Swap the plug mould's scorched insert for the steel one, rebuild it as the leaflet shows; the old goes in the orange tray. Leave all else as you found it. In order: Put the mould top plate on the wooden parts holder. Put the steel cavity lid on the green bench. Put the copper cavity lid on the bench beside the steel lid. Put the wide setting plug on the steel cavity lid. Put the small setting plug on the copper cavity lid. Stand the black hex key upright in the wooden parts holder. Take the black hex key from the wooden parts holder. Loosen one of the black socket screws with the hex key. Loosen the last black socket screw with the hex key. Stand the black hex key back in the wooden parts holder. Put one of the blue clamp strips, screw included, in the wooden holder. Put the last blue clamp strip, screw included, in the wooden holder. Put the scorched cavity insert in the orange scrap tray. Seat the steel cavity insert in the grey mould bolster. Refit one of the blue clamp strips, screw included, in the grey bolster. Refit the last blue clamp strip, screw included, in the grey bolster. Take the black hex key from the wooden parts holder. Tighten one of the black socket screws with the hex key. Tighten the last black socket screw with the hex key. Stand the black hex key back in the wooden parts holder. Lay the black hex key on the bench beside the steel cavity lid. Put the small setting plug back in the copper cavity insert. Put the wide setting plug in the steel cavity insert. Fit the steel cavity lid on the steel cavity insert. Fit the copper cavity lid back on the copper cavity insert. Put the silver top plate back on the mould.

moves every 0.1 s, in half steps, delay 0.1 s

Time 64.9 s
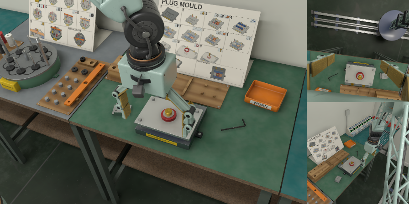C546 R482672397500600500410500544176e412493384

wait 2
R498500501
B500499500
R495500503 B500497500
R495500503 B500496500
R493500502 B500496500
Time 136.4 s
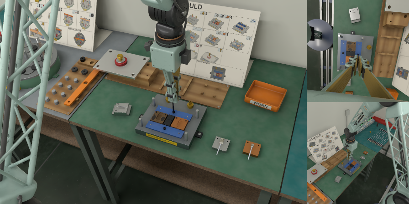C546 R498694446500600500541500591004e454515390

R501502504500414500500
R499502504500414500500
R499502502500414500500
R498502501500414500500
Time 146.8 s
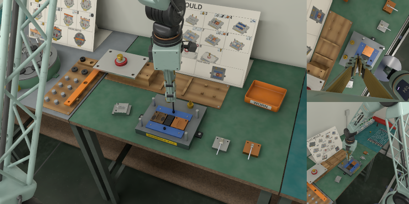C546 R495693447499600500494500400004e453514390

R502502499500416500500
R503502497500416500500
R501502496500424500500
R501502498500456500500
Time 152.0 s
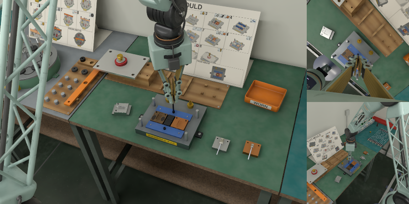C546 R497693446500600500597500524004e453514390

R503502503500414500500
R501502502500414500500
R501502502498414499500
R501502502500414500500
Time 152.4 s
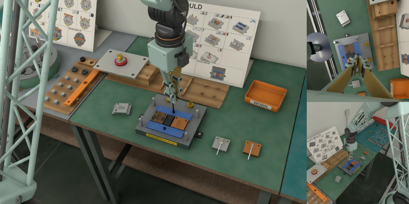C546 R497693446500600500567500574004e454515390

R501502502500414500500
R501502502500414500500
R499502502500414500500
R499502502500412500500
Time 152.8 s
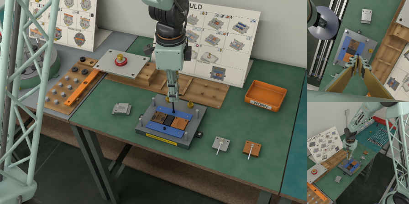C546 R498693447500600500512500599004e454515390

R499502502500412500500
R499502504500414500500
R497502503500414500500
R498502501500414500500
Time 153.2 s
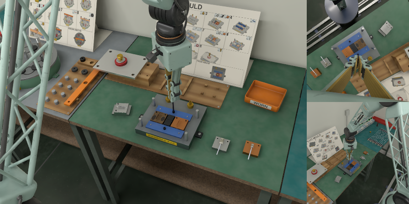C546 R498693448500600500453500588004e454515391

R498502501500414500500
R498502501500414500500
R498502501500412500500
R496502499500412500500
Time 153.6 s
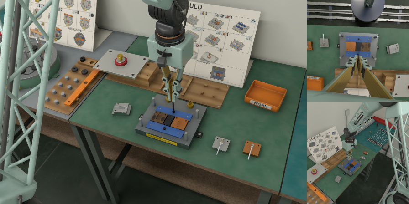C546 R497693448499600500411499546004e454515391

R496502499501414498500
R496502499501414498500
R496502499498414499500
R498502499500414500500
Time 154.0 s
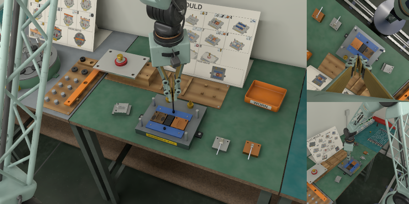C546 R496693448500600501401500486004e453515391

R499502498500414500500
R497502497500414500500
R499502498498414499500
R499502498499414498500
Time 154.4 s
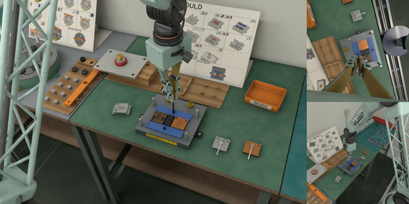C546 R496693448499600500426500433004e453515391

R499502496500414500500
R499502496502414501500
R501502496500414500500
R501502496501414498500
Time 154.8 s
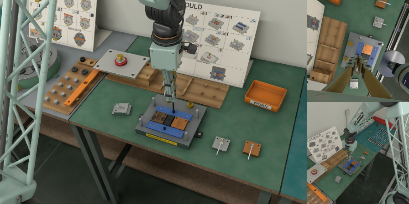C546 R495693447499600500478500402004e453514390

R501502498499414498500
R501502496500414500500
R502502499500414500500
R503502497500424500500
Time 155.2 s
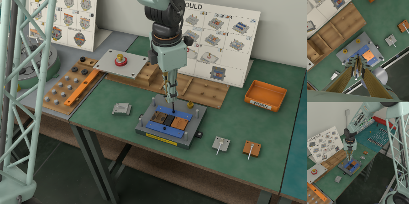C546 R495693446500600500538500407004e452514390

R501502498500456500500
R500502500500484500500
hold
hold
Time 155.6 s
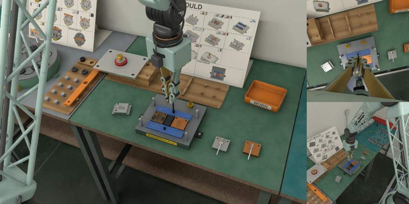C546 R496693446500600500568501426004e453514390

R500494500500506500500
R499490502500518500500
R499488502500546500500
R499494504500570500500
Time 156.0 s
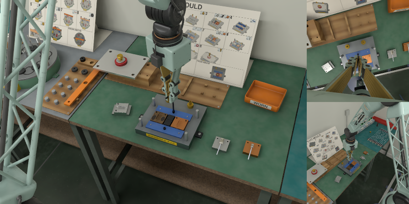C546 R495692446500600500564500423004e452514389

R499498504500584500500
R499500504500586500500
R499500504500584500500
R499500502500584500500
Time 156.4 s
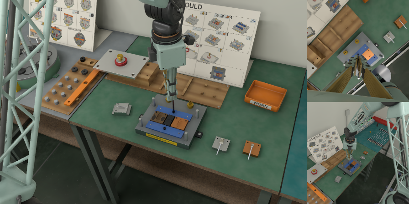C546 R495691447500600500514500401004e451513389

R501500502500586500500
R503500503500586500500
R503500503499586502500
R501500502500586500500
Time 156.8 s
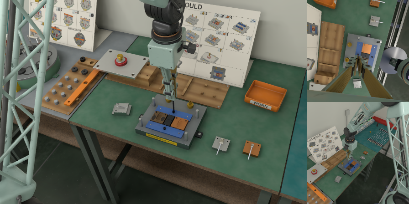C546 R496691447500600500454500411004e451514389

R501500502500586500500
R501500502500586500500
R504500501500586500500
R504500501500586500500
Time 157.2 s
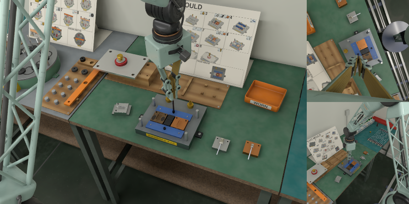C546 R496691448500600500411500454004e452514390

R504500501500586500500
R504500499500586500500
R502500499500586500500
R502500499500586500500
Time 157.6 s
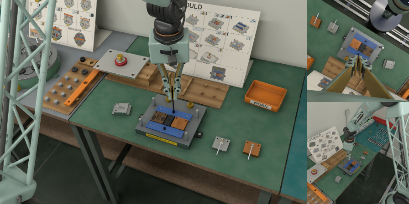C546 R497691448500600500401500515004e452514390

R502500499500586500500
R503500497500586500500
R503500497500586500500
R502500499500586500500
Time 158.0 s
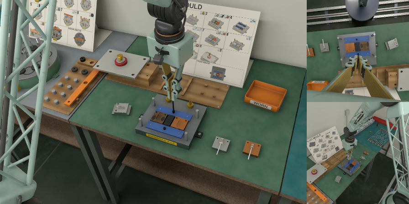C546 R497691448500600500428500570004e453514390

R501500498500586500500
R501500496500586500500
R501500496500586500500
R499502496500586500500
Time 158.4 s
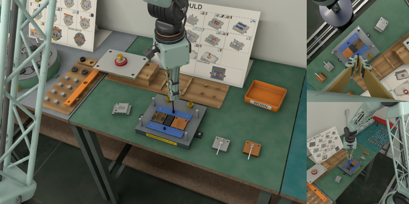C546 R498691447500600500482500598004e453514389

R499504496500580500500
R499508498500552500500
R500512500
hold
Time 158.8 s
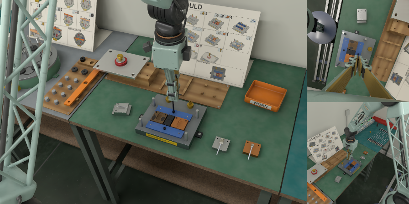C546 R498692446500600500534500594004e453514389

R500504500500500500500
hold
hold
R499502502500466500500
